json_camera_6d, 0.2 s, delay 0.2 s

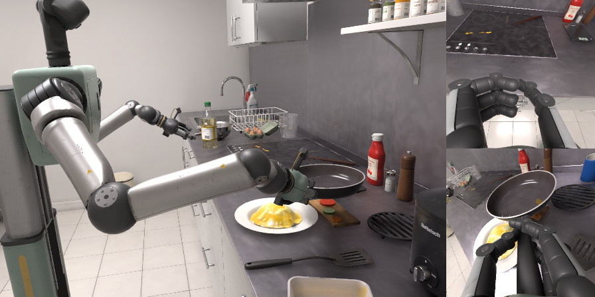R 215 111 979, 49 21 85, 77 35 -53, 12, tips 0 -8 144, 23 -9 140, 0 22 147, -23 1 145. L -147 -54 1701, 86 45 24, 14 24 -96, 0, tips 0 0 145, 23 -11 109, 0 -11 108, -23 -11 109. Base. Camera 531, -5 -97 -25
{"right": {"position": [0.215, 0.111, 0.979], "rotation": [0.408, -0.913, -0.008, 0.773, 0.350, -0.528], "gripper": 0.012, "thumb": [0.000, -0.008, 0.144], "index": [0.023, -0.009, 0.140], "middle": [0.000, 0.022, 0.147], "ring": [-0.023, 0.001, 0.145]}, "left": {"position": [-0.147, -0.054, 1.701], "rotation": [0.488, -0.862, -0.140, 0.141, 0.236, -0.961], "gripper": 0.000, "thumb": [0.000, 0.000, 0.145], "index": [0.023, -0.011, 0.109], "middle": [0.000, -0.011, 0.108], "ring": [-0.023, -0.011, 0.109]}, "base": [0.000, 0.000, 0.000]}

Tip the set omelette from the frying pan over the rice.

{"right": {"position": [0.217, 0.108, 0.985], "rotation": [0.391, -0.920, -0.029, 0.779, 0.348, -0.522], "gripper": 0.000, "thumb": [0.000, 0.009, 0.136], "index": [0.023, -0.009, 0.140], "middle": [0.000, -0.001, 0.137], "ring": [-0.023, -0.020, 0.130]}, "left": {"position": [-0.145, -0.052, 1.707], "rotation": [0.489, -0.862, -0.136, 0.140, 0.231, -0.963], "gripper": 0.000, "thumb": [0.000, -0.001, 0.145], "index": [0.023, -0.011, 0.109], "middle": [0.000, -0.011, 0.108], "ring": [-0.023, -0.011, 0.109]}, "base": [0.035, 0.062, 0.149]}
